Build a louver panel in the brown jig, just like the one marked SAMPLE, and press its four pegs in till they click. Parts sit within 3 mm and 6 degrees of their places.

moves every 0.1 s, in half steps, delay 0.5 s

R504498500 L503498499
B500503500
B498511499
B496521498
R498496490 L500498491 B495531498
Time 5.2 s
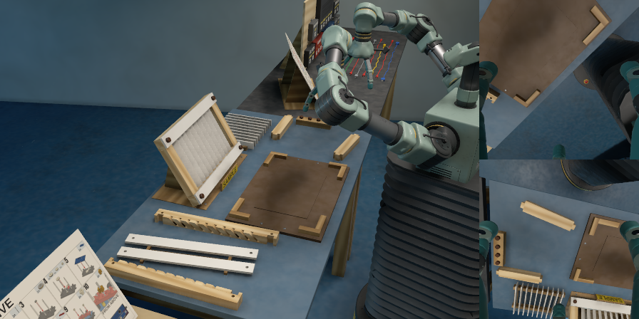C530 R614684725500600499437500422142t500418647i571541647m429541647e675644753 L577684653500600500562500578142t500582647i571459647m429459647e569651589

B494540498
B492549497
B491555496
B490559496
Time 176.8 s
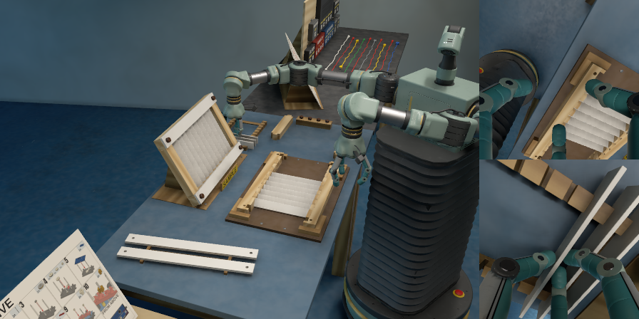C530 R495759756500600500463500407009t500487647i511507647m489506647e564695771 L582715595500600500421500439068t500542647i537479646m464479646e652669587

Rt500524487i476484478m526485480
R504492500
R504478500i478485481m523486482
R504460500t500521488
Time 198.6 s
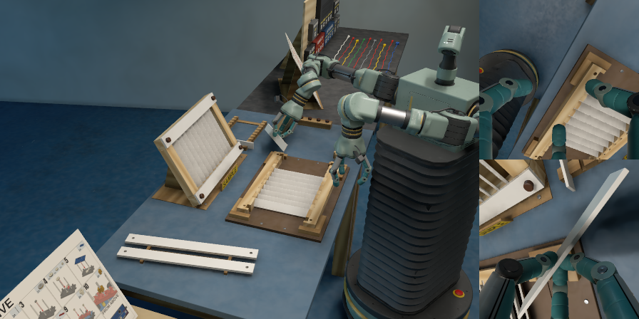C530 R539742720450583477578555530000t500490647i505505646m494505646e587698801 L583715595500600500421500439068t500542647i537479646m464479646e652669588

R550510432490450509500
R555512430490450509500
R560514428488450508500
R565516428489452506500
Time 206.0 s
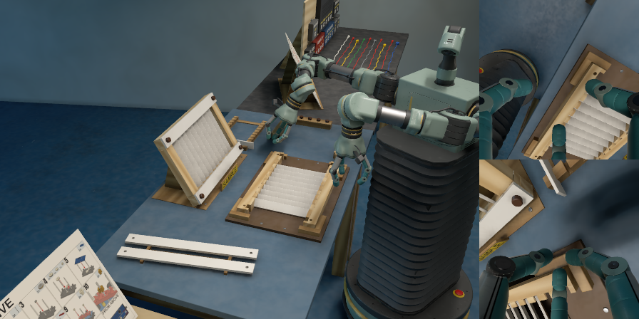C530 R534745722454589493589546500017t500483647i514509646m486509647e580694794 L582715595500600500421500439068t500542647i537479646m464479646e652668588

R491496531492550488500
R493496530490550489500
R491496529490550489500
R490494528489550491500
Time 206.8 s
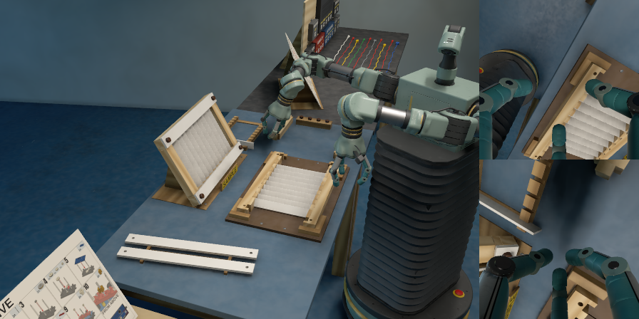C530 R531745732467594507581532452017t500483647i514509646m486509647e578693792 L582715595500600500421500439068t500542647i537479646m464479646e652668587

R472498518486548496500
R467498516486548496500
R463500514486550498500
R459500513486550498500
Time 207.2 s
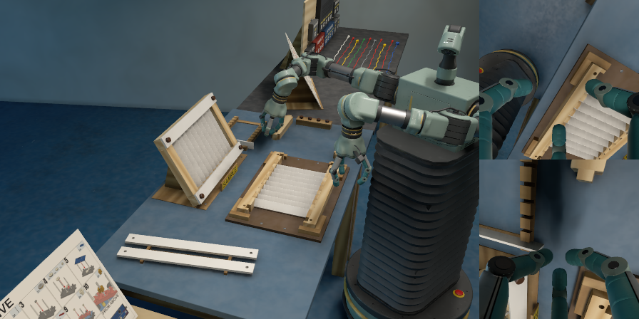C530 R528745737475596509564524427017t500483647i514509646m486509647e579693793 L582715595500600500421500439068t500542647i537479646m464479646e652668587

R456500511485550500500
R450500509487550501500
R447502505486548502500
R444502503486548502500
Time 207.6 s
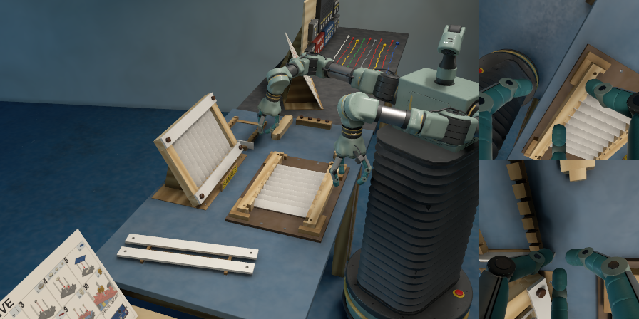C530 R524746739479597508546517413017t500483647i514509646m486509647e578693792 L582715595500600500421500439068t500542647i537479646m464479646e652668587

R440502502485550504500e478490466
R437502498487550505500
R435502498487550505500
R434502495487548505500
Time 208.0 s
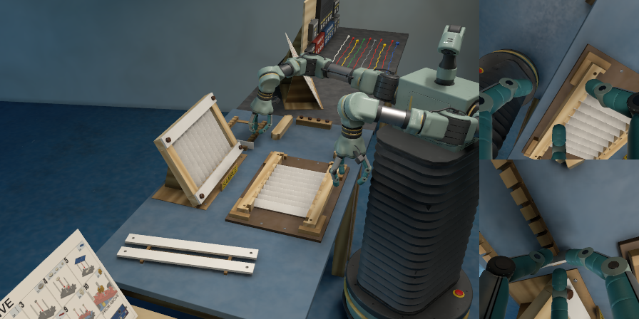C530 R516746742482598505517509402017t500483647i514509646m486509647e575692789 L582715595500600500421500439068t500542647i537479646m464479646e652668587

R441504496489542506500
R451502496490534507500
R467500496493524506500
R483498499
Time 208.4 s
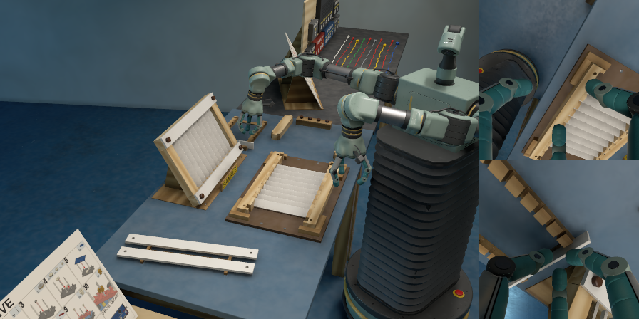C530 R508747742482598503493502400017t500483647i514509646m486509647e573691786 L582715595500600500421500439068t500542647i537479646m464479646e652668587

hold
hold
hold
R502510501
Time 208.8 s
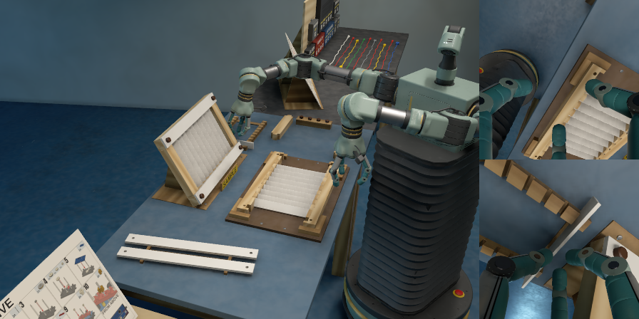C530 R497748741480598501468494405017t500483647i514509646m486509647e568691779 L582715595500600500421500439068t500542647i537479646m464479646e652668587

R502522501
R504534502502502501500
R504538502
R505538502
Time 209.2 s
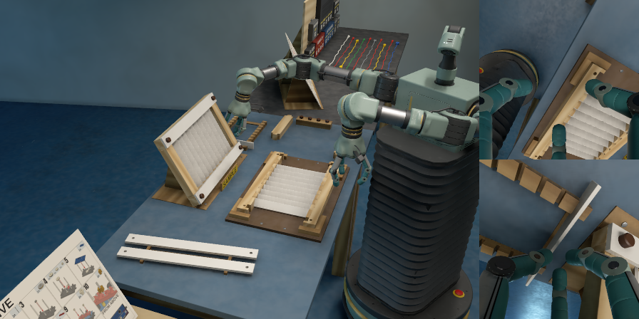C530 R495749741478598501464493407017t500483647i514509646m486509647e568691778 L582715595500600500421500439068t500542647i537479646m464479646e652668587

R504536502
R504524502
hold
hold
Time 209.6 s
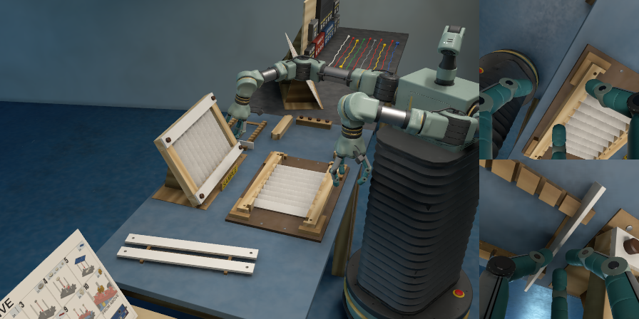C530 R495752741478598501464493407017t500483647i514509646m486509647e568692778 L582715595500600500421500439068t500542647i537479646m464479646e652668587

Rt500504500i498498501m504497500
R504498500t500505500i497497501
Rt500505500m505497500
Rt500505500i495497500m505497500
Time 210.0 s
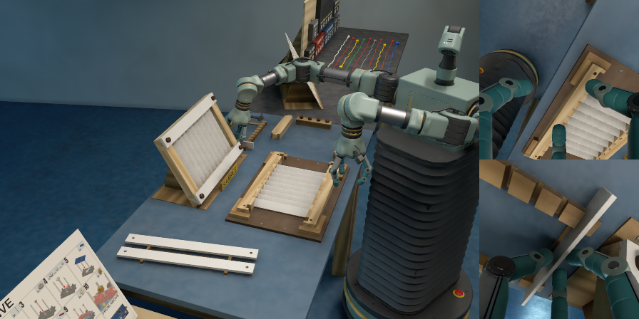C530 R495758742478598502463494407017t500483647i514509646m486509647e568694778 L582715595500600500421500439068t500542647i537479646m464479646e652668587

Rt500501500i494497500m505497500
Ri498499499m506496499
Rt500503499i497498498m503497498
Rt500512495i490493493m511493493
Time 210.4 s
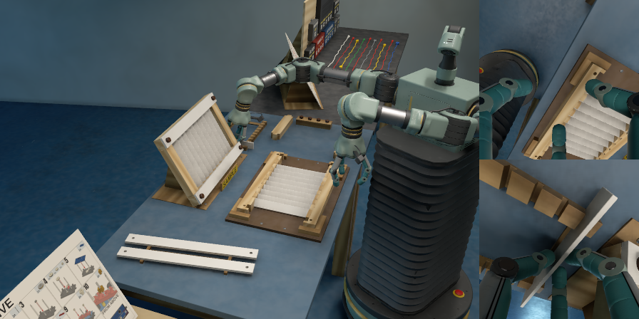C530 R495759742478598502463494407011t500487647i513507647m488507647e568694778 L582715595500600500421500439068t500542647i537479646m464479646e652668587

Rt500520489i481488486m518488485
Rt500524486i476484481m524484480
R503492499i478484482m522484481
R503476499t500522486
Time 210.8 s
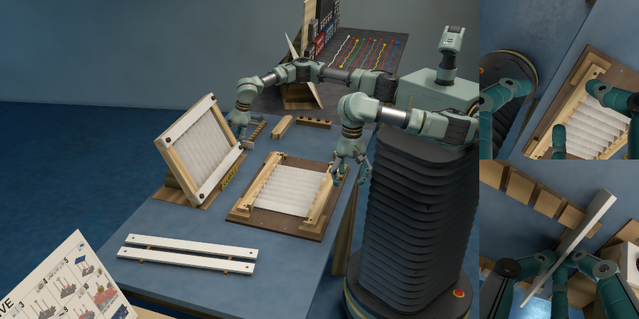C530 R495759742478598502463494407005t500487647i509506647m493505648e568694778 L582715595500600500421500439068t500542647i537479646m464479646e652668587

R503458499
R503444499i479484483m521484482
R504438500
R506436501500498500500
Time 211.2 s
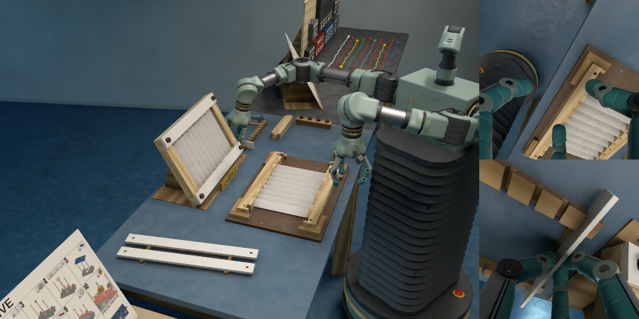C530 R495759742478598502463494407001t500490647i506505645m495505646e568694778 L582715595500600500421500439068t500542647i537479646m464479646e652668587

R512438503502496501500
R526450510503488499500
R543466517505478498500i480483483m521483481
R563480526508468497500
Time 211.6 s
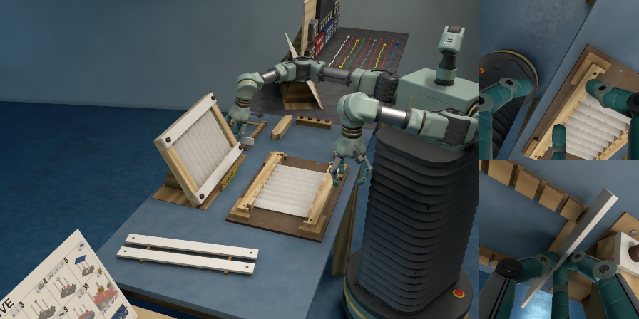C530 R495753742478598502464494407000t500490647i506505645m495505646e568693778 L582715595500600500421500439068t500542647i537479646m464479646e652668587

R578488532512460499500
R589492535512454499500i481483484m520482482
R593494537513452499500
R592494534513450499500
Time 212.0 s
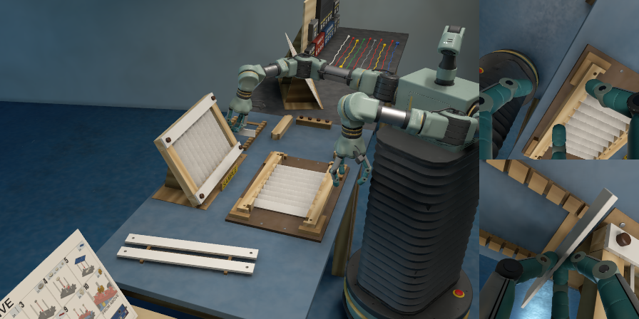C530 R498744743478598502469495405000t500490647i506505645m495505646e570690781 L582715595500600500421500439068t500542647i537479646m464479646e652668587

R585494531513450501500
R577494523513450501500
R571496518513452501500
R561496510512452503500
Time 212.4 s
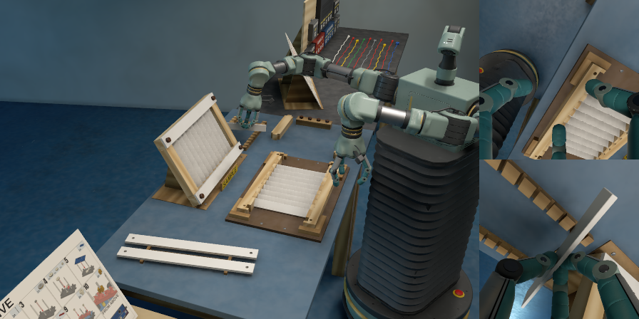C530 R509743747479598503488500401000t500490647i506505645m495505646e575692789 L582715595500600500421500439068t500542647i537479646m464479646e652668587

R551498503512450503500
R541498496511450505500
R534498489511450505500t500523485i482483484m519482482
R524498480511450505500
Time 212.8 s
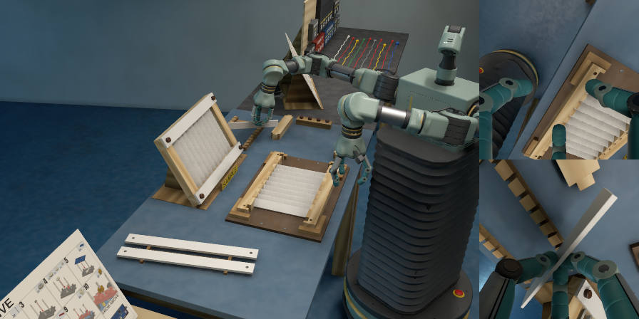C530 R521743752477597503515507401000t500490647i506505645m495505646e584695798 L583715595500600500421500439068t500542647i537479646m464479646e652668588

R516498474510452507500
R510500472509452509500i483482485m519482483
R508500468508450508500
R506500468508450508500e494506495 Le496500505
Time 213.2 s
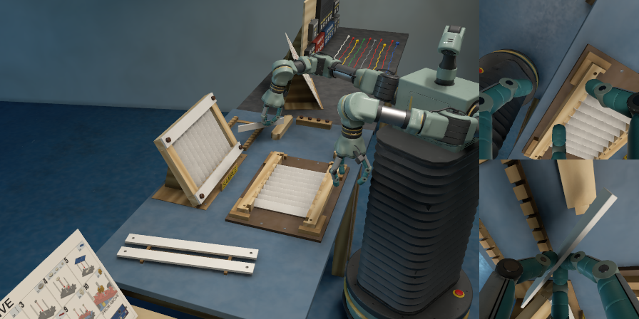C530 R529743752474597503541514410000t500490647i506505645m495505646e589697803 L583715595500600500421500439068t500542647i537479646m464479646e652668588

R505500465507450510500
R504500467506450511500
R504500467506450511500m518482484
R506500468506450511500
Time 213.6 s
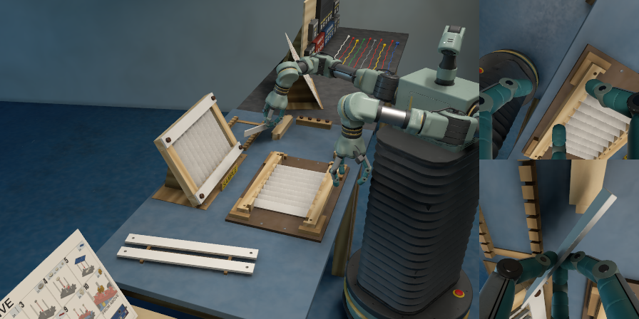C530 R531743748470595501562521424000t500490647i506504645m495504646e590697803 L582715595500600500421500439068t500542647i537479646m464479646e652668588

R504500467505450513500
R504500467503450512500i484482486m517481484
R504500467501452512500
R504500467501452512500
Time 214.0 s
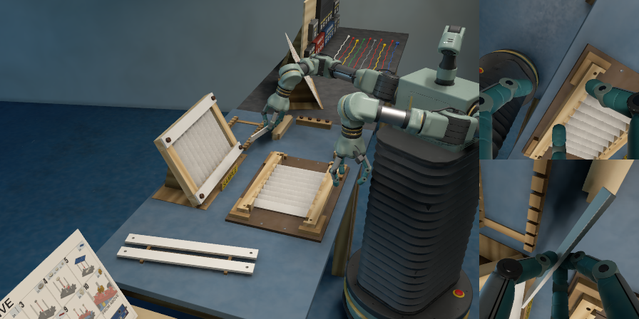C530 R531744743466594496579527445000t500490647i506504645m495504646e590698803 L582715595500600500421500439068t500542647i537479646m464479646e652668588

R504500467501452513500
R506500468501450513500
R506500468499450513500t500525484i485483486
R503500469499450513500
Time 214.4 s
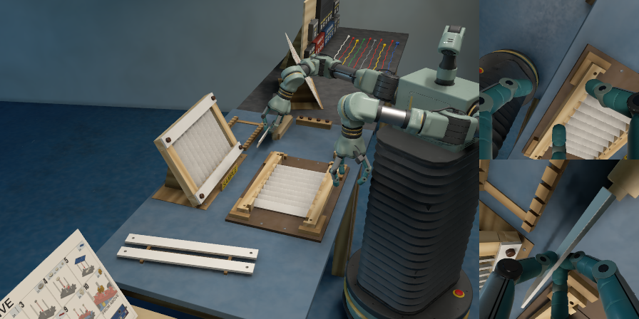C530 R531744737462592489589533469000t500489647i506504645m495504646e590698803 L582715595500600500421500439068t500542647i537479646m464479646e652668588

R503500469497450512500
R503500469496450514500
R503500469496450514500
R503500469494450513500i486482487m516481485
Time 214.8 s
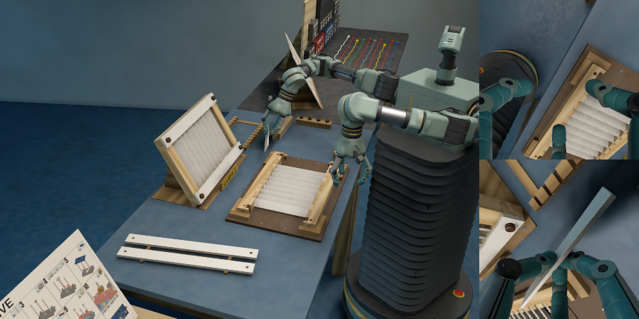C530 R531745732460589479592539494000t500489647i506504645m495504646e591698804 L582715595500600500421500439068t500542647i537479646m464479646e652668588

R504500467495452511500
R507500466493452510500
R512500464492450512500
R522500461492450512500e494506493
